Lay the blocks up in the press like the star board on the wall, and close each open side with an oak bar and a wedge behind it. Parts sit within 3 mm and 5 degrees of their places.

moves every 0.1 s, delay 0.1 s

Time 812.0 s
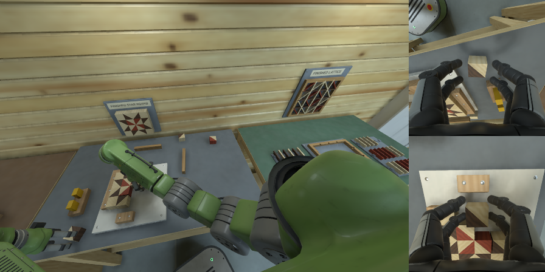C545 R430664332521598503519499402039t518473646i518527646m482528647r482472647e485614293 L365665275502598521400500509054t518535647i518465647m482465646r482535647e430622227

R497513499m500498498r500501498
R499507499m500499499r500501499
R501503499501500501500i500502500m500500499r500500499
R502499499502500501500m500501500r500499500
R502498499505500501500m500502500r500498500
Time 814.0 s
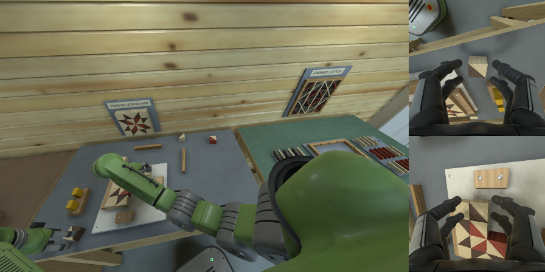C544 R428661337514593535518532407054t518465646i518535646m482535647r482465647e488622286 L365665275502598521400500509054t518535647i518465647m482465646r482535647e430622227

R515493512499494500500
R523498520498490499500
R530499527497487499500
R534499531497485499500
R536499533497484499500
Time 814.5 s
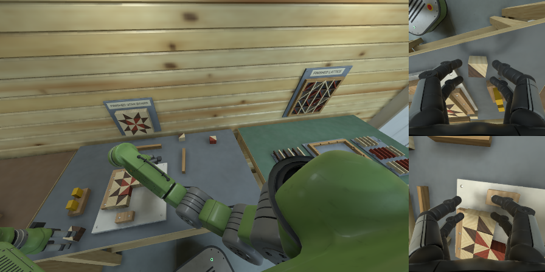C545 R438659347509594533533528410054t518465646i518535646m482535647r482465647e494623289 L365665275502598521400500509054t518535647i518465647m482465646r482535647e430622227

R537499535497484498500
R538500535497484498500
R537500535497483498500
R537499534497483498500
R537499534498483497500
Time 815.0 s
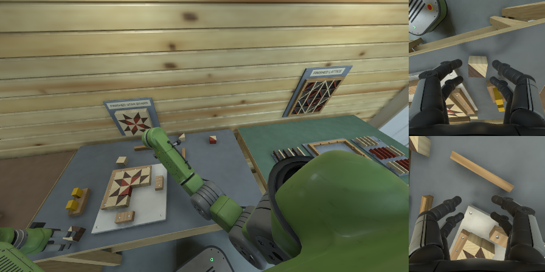C545 R456659365503596529560522423054t518465646i518535646m482535647r482465647e505625296 L365665274502598521400500509054t518535647i518465647m482465646r482535647e430622227

R537500534498483497500
R537500534498483497500
R537499534498484497500
R537499535499484497500
R537499535499483497500
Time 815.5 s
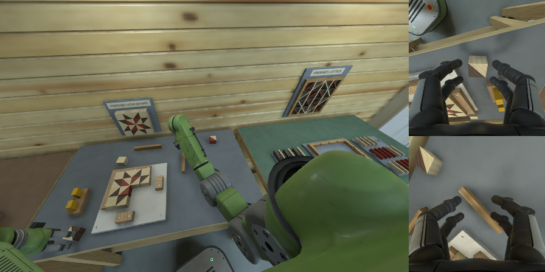C545 R475659384499597525581515444054t518465646i518535646m482535647r482465647e513623304 L365664274502598521400500509054t518535647i518465647m482465646r482535647e430622227

R537499534499483497500
R537499534499483497500
R537499534499483496500
R537499534500484496500
R537499533500484497500
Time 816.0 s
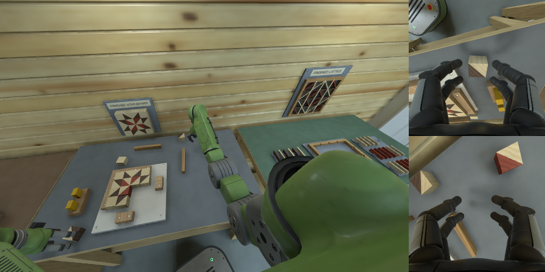C545 R494659402498598521596508472054t518465646i518535646m482535647r482465647e519617317 L365664274502598521400500509054t518535647i518465647m482465646r482535647e430622226

R536500533500483497500
R534501531501484497500
R531503528501486497500
R525506523501489497500
R518508517501492498500
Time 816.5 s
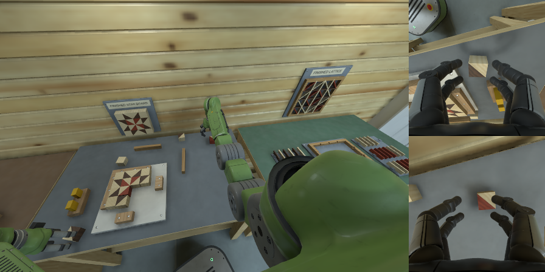C545 R512660419498598520600502499054t518465646i518535646m482535647r482465647e526608329 L365664274502598521400500509054t518535647i518465647m482465646r482535647e430622226

R511507509501495499500
R505503504501497499500
R502500500
hold
hold
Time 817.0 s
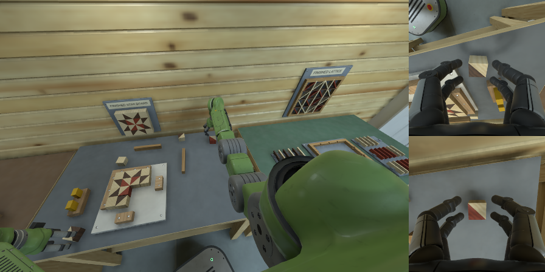C545 R516663423498598520600500506054t518465646i518535646m482535647r482465647e528605334 L365664274502598521400500509054t518535647i518465647m482465646r482535647e430622226

hold
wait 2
R499499499
R498499498
R499499498
hold
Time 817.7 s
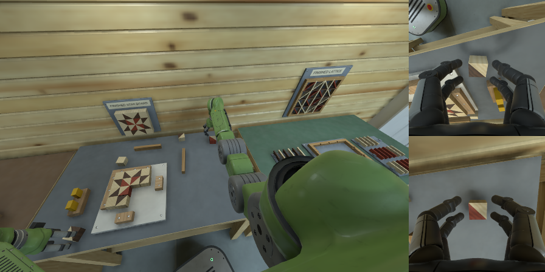C545 R516663423498598521600500506054t518465646i518535646m482535647r482465647e528605333 L365664274502598521400500509054t518535647i518465647m482465646r482535647e430622226

hold
R500506498
R500513497
R500517497
R501516498t500502500i500497500m500497500r500503500
R501513498t500505500i500495500m500495500r500505500
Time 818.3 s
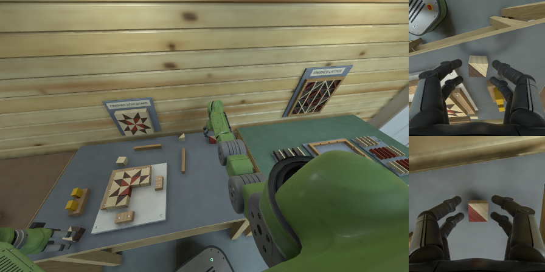C545 R515668423498598520600500506054t518465646i518535646m482535647r482465647e528607333 L365664274502598521400500509054t518535647i518465647m482465646r482535647e430622226

R500508498m500495500
R500504498t500505500i500495500m500495500r500505500
R500501499t500501500i500499500m500499500r500501500
Rt500504500i500494499m500493499r500506499
R500499498500501500500t500507498i500489497m500489497r500511497
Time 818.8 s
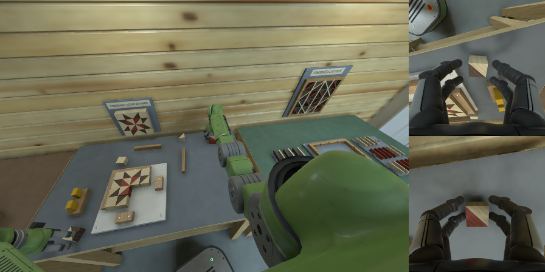C545 R516672422498598521600500506043t518470646i518529647m482530647r482471647e528609333 L365664274502598521400500509054t518535647i518465647m482465646r482535647e430622226

R497496494500504500500t500509498i500487497m500486497r500514497
R493492491500507500500t500506499i500491498r500513497
R488484486500511499500t500496501i500507502m500499500r500501500
R485478482500514499500t500494502
R481473478500517500500m500498500
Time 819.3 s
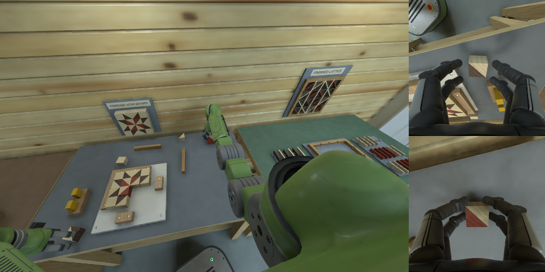C545 R513669419501598521600500496025t518478645i518518644m482529646r482472646e526611330 L365664274502598520400500509054t518535647i518465647m482465646r482535647e430622226

R480471477500519500500r500502500
R479475477500519500500m500497500
R479481477499519500500m500496500r500503500
R480489477499519500500
R480495477499519500500r500504500
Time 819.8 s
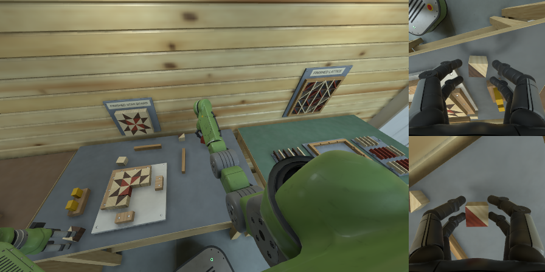C545 R502657408507598520593500464039t518473647i518527646m482529647r482471647e520612323 L365664274502598521400500509054t518535647i518465647m482465646r482535647e430622226

R480499476499519500500m500496499
R479499477500519500500m500495499
R479499477500519500500r500505499
R480500477499519500500
R480499477499519500500
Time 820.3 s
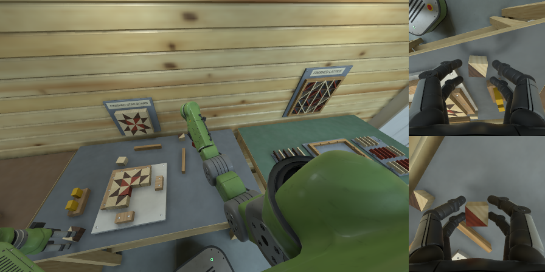C545 R492656396514598516575501434039t518473647i518527646m482529647r482471647e514614317 L365664274502598521400500509054t518535647i518465647m482465646r482535647e430622226

R480499477500519500500r500506498
R481499477500519500500m500495498
R481500477499519500500m500494498
R480500478499518500500r500506499
R480499478500518500500
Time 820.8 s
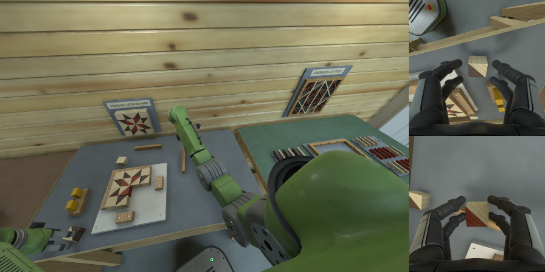C545 R481656384518598510548500412039t518473647i518527646m482529647r482471647e509614313 L365664274502598521400500509054t518535647i518465647m482465646r482535647e430622226

R480499477500519500500
R481499477499519500500m500493499r500507499e490492495
R481499478499519501500
R481499478500519501500
R481500477500518500500
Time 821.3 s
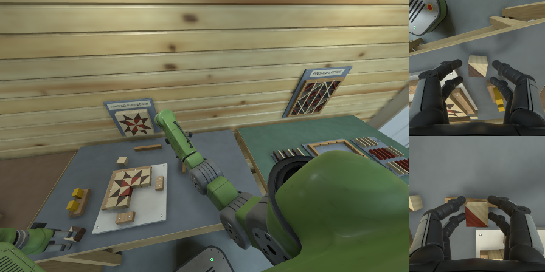C545 R470657372521598503515500401039t518473647i518527646m482529647r482471647e503613310 L365666274502598521400500509054t518535647i518465647m482465646r482535647e430623226

R481499477500518500500r500508498
R481499477500519500500m500492498
R481499478500519500500
R481499478499519501500r500508498
R481499477499519501500
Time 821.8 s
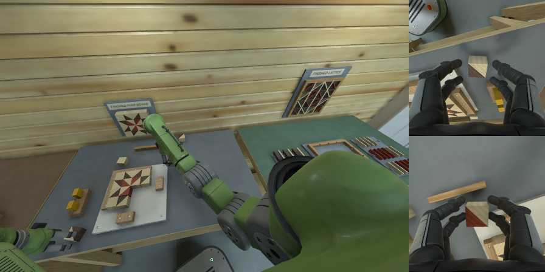C545 R459657360521598497481501402039t518473647i518527646m482528647r482472647e498612307 L365666274502598521400500509054t518535647i518465647m482465646r482535647e430623226

R481499477500519500500
R481499478500518500500r500509498
R481499478500518501500m500491498
R482499478500519501500
R482499477500519500500
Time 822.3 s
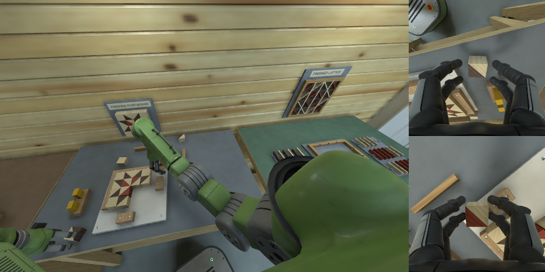C545 R449657349518598490449500414039t518473647i518527646m482528647r482472647e494609304 L365666274502598521400500509054t518535647i518465647m482465646r482535647e430623226

R482499477499519500500
R481499477499519501500
R481499478500519501500
R481499478500519501500m500490498r500510497
R482499478500519500500
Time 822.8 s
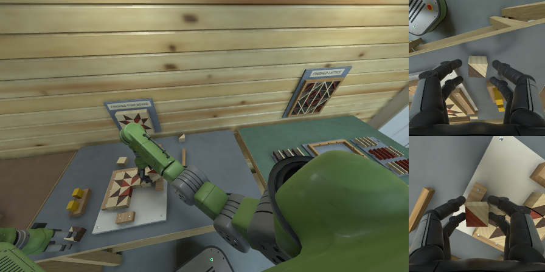C545 R438657337513598484422500437039t518473647i518527646m482528647r482472647e490609301 L365666274502598521400500509054t518535647i518465647m482465646r482535647e430623226

R482499478500519500500
R482499478500519500500
R483499479500518501500r500510498
R485498480500516501500m500489498
R489499484500513501500
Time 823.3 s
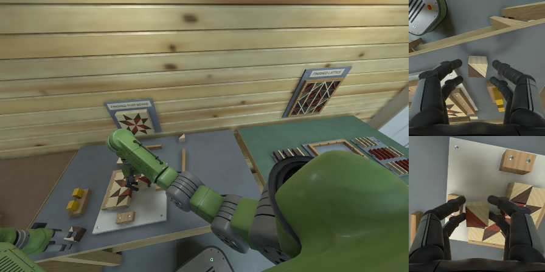C545 R427657325507598481406501467039t518473647i518527646m482529647r482472646e487612297 L365666274502598521400500509054t518535647i518465647m482465646r482535647e430623227

R492499488499509501500
R495499493499506500500
R498499497500503500500m500489497r500511498
hold
hold
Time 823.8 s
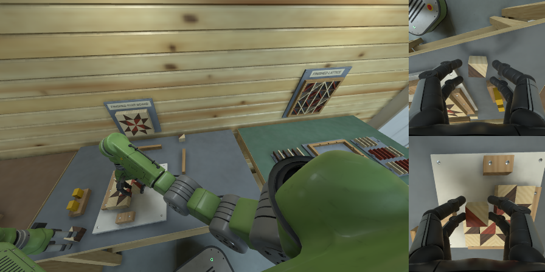C545 R422657320504598479402500482039t518473647i518527646m482528647r482472647e485614295 L365666274502598521400500509054t518535647i518465647m482465646r482535647e430623227

R502499499m500489497
hold
Rm500489497r500512497
hold
R502498500
R503498500m500488497
hold
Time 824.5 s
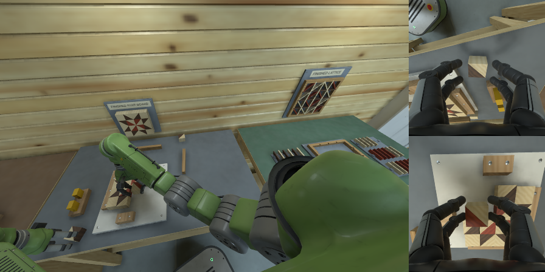C545 R423657320504598479402500482039t518473647i518527646m482528647r482472647e485615295 L365666274502598521400500509054t518535647i518465647m482465646r482535647e430623227

R502499500r500513497
hold
hold
R501508501 L501506501500501500500
R500517502e500507501 L501514502500502500500
R500521503e502505501 L501518502
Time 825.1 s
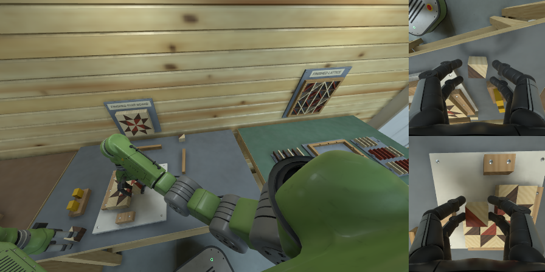C545 R422660320504598479402500482039t518473647i518527646m482528647r482472647e485615295 L365668275502598520400500510054t518535647i518465647m482465646r482535647e430623227

R501520503t500497500i500503500m500491497r500511497e502504501 L500517501t500497500i500503500m500502500r500497500
R501517504t500492500i500508500m500497498r500505498 L501513500t500495500i500505500m500505500r500495500
R501512504t500493500i500507500m500498498r500504498 L501509500501500500500t500495500r500495500
R501506503m500498499r500502498 L501504500t500495500i500505500m500505500r500495500
R501503501m500499499r500501499 L502502499t500499500i500501500m500501500r500499500
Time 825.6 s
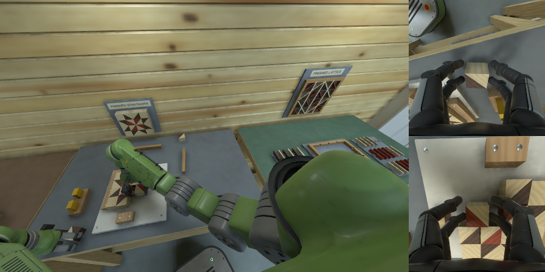C545 R422668322504598479402500482052t518466647i518534646m482530646r482472646e486617296 L365675275503598521401500511045t518530647i518469647m482469646r482531647e431626227

Rm500500499r500500499 L502500499t500496499i500506499m500506499r500494499
Rm500501500r500499500 Lt500493498i500511497m500511498r500489497
R502498500500500502500m500502500r500498500 L501496500t500491498i500513497m500513497r500486496
R503498500499500505500m500502501r500497500 L501491500t500494499i500509498m500511498r500488497
R504497500498500511500m500503501r500496501 L501484500t500505501i500493502m500502500r500499500
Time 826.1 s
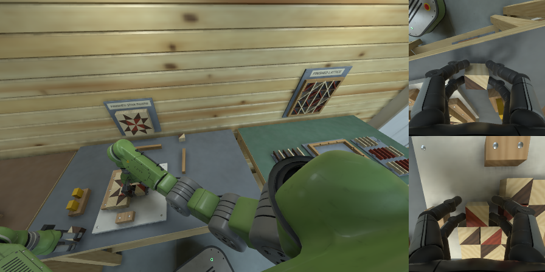C545 R422669323502598479402498482053t518465647i518534646m482531645r482470645e486618296 L365675275503598521401500511025t518522645i518481644m482471646r482528646e431627226

R505495499497500517500m500503501r500496501 L502479499r500500501
R506494499497500519500r500497501 L502473499
R503495499497500518500m500502500 L503470500t500502501m500503500r500498500
R495497498498500511500 L506468503m500503500
R486499497499500504500 L510470506m500503500r500497499
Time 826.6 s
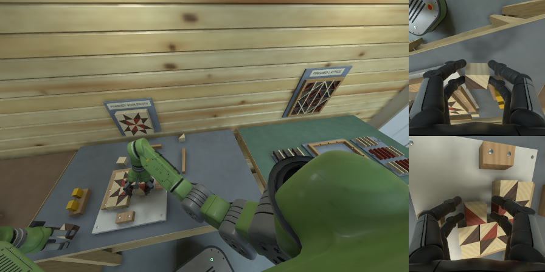C545 R422667322474593475406470483053t518465647i518535646m482534646r482466646e497629294 L365662275502598521401500511039t518528646i518473646m482471647r482530647e429622227

R482500496 L516475510500499500500m500504500r500496499
R483500497 L522482513500498500500
R490499499 L527490515500498500500r500496499
R496497501 L530496515500498500500r500495499
R504494501 L531498515500497500500m500505499
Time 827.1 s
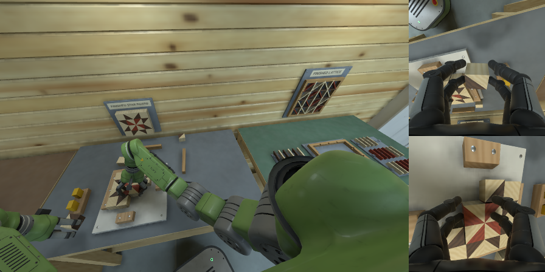C545 R414667321474593474407469483053t518465647i518535646m482535646r482464647e494627295 L375653282501598521400500508039t518528647i518472646m482471647r482529647e434618228

R509490502 L531499515500497499500
R513485506 L530500514500498499500r500495499
R516482512502500499500 L530500512500498500500m500506498r500494499
R521485520503500498500 L531499512500498500500
R528492526504501498500 L532499512500498499500
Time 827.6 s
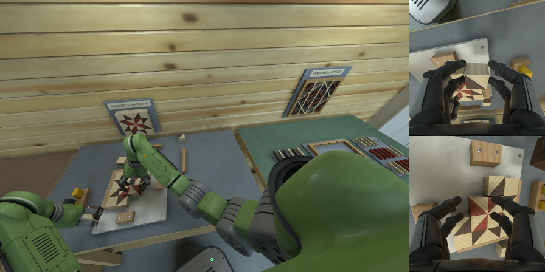C545 R420660325474593476406469482053t518465647i518535646m482535646r482465647e495626296 L391653289500598521400499503039t518528647i518472646m482472647r482529647e441621227

R532496530504501498500 L533499511500497499500
R535499532504501497500 L533499510r500493499
R536499533505500497500 L533499509501498500500
R535500533505500497500 L532499509501498500500m500506498
R535499532505501497500 L532499508500497500500r500493498
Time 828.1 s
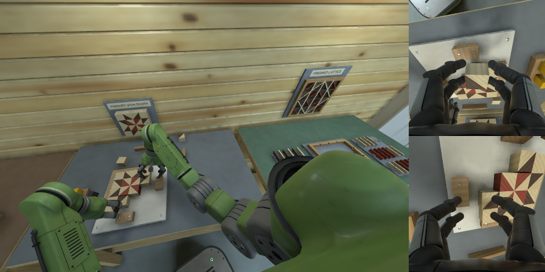C545 R437659342477596484405474481053t518465647i518535646m482535646r482465647e501625300 L407652295499598521400499499039t518528647i518472646m482471647r482529647e446624224

R535500532505501497500 L533499507500497499500r500492498
R535499533506500497500 L533500506500498499500m500507499
R535499533506500497500 L534500506500498499500
R535499533505501497500 L534499505500498500500m500508499
R535500533505501497500 L534499504500498500500
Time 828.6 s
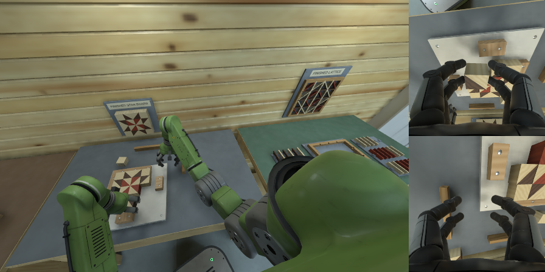C545 R455659360482598493404481480053t518465647i518535646m482535646r482465647e508624305 L425652299498598521400500494039t518528647i518472646m482471647r482528647e450626222

R535500533506500497500 L534500503500498499500r500492498
R535500532506500497500 L535499503500497499500m500509499
R535499532505500497500 L535499502
R535498533505500497500 L535499501500498500500m500509498
R535499533506500497500 L535500501500498500500e503499498
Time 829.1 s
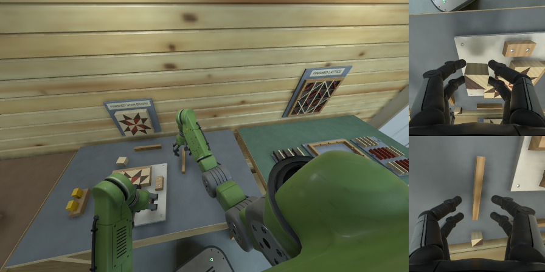C545 R473659378487599501403487479053t518465647i518535646m482535646r482465647e514622311 L443652301498598521401500490039t518528647i518472646m482471647r482528647e452628221

R535499532506501498500 L536499500501497499500r500491498
R534499532506501498500 L536499499501497499500m500509498
R534499532506500497500 L536499498500498499500
R534499532506499497500 L534499498500498499500m500510498
R534499532506500497500 L531500498e503497503
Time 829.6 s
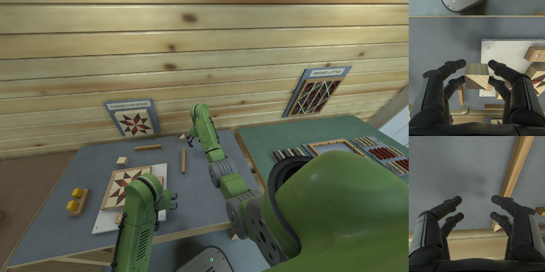C545 R492659397491599511403493478053t518465647i518535646m482535646r482465647e520620319 L461653301496598521401500485039t518528647i518472646m482472647r482528647e454628221

R532499530505500498500 L525500498500499500500m500510497e503494502
R529498527505500498500 L519499497500499500500r500490498e502495502
R524499521505500498500 L512499497e501498501
R517498516 L505499498
R510498509502500499500 L501499498
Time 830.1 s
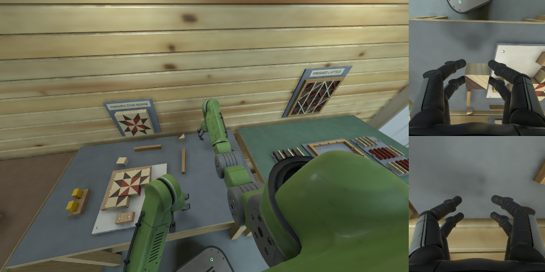C545 R507660411494598519403499478053t518465647i518535646m482535646r482465647e525617325 L472653300496598521402499483039t518528647i518472646m482472646r482529647e455627221

R505498504
Lm500510498r500489498
R500499499
Lr500489497
hold
Lm500511497r500489497
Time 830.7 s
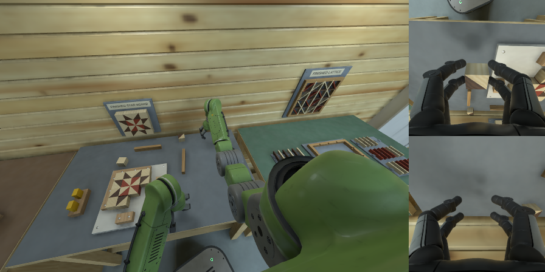C545 R509660414495598520403499478053t518465647i518535646m482535646r482465647e526616327 L472653300496598521401500483039t518528647i518472646m482472647r482528647e455627221

Lr500489497
R499498498
R498498497 L498500498
hold
Lm500512497r500488497
